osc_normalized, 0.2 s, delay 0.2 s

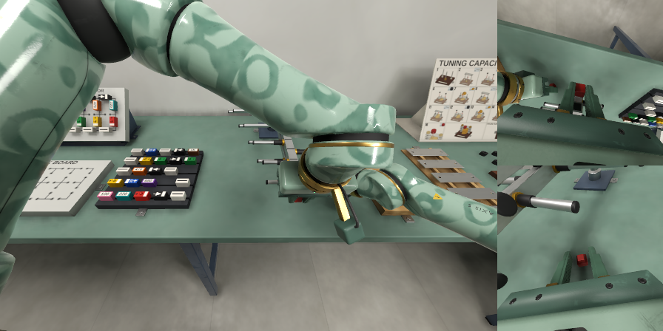R 630 -47 33, 52 62 -58, 76 -65 0, 32. L 465 -7 125, 33 11 -94, -30 95 0, 19. Base. Head 17 43. Camera 213 24 432, 70 22 -68, 29 -96 0

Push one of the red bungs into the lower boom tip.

[0.000, 0.000, 0.000, 0.000, 0.000, 0.000, 1.00, -0.002, -0.002, -0.003, 0.000, 0.000, 0.000, 0.28, -0.002, 0.000, -0.001, 0.000, 0.000]
